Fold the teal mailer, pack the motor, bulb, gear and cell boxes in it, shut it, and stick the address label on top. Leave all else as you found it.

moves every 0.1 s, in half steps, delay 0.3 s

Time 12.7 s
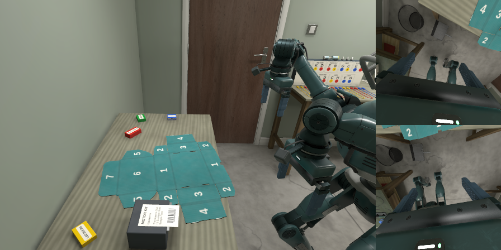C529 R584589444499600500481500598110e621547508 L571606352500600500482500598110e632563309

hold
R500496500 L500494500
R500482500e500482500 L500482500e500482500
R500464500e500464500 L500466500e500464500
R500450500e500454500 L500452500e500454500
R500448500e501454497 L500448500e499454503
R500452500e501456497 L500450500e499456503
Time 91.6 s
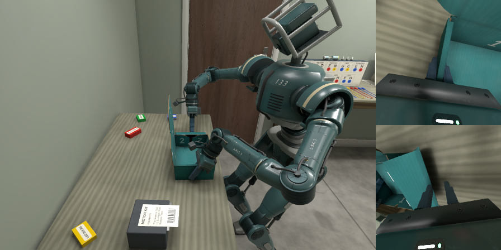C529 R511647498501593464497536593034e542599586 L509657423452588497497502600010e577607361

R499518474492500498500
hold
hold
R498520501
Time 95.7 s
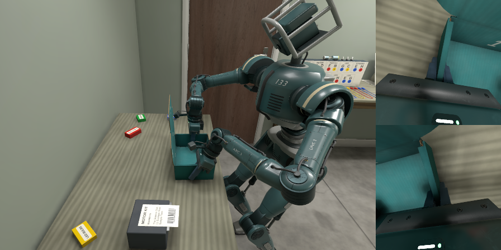C529 R511654480490600500496500600010e523603554 L509657423452588498498502600010e577607361

R499514498500498536500
R501518497501496533500
R502522496500496522500
R505524497
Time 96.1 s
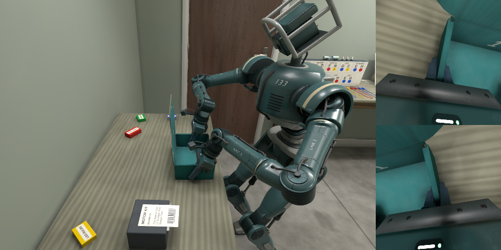C529 R508654480464593500497499600010e523603555 L509657423452588498499501600009e578607361

R505528497
R505530497502498499500
R505530497
hold
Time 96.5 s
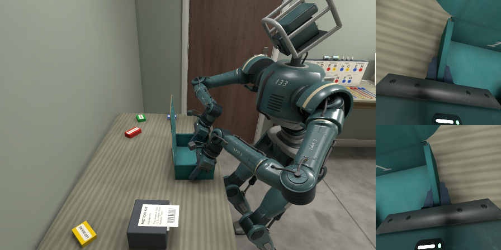C529 R508656480449586499497499600010e524605554 L509657423452588498499501600009e578607361

hold
hold
hold
R501500497501498502500 L500502500498498504500
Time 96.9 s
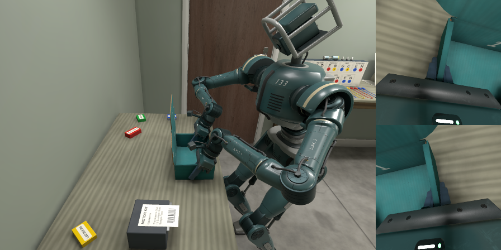C529 R508656480450587500497499600010e524606554 L509657423452588498499501600009e578607361

R501472497e494482499 L500476500498498501500e494484495
R496444498498500504500e490470500 L497448499499500503500
R499432498 L498436501499502498500
R498456501 L499458503
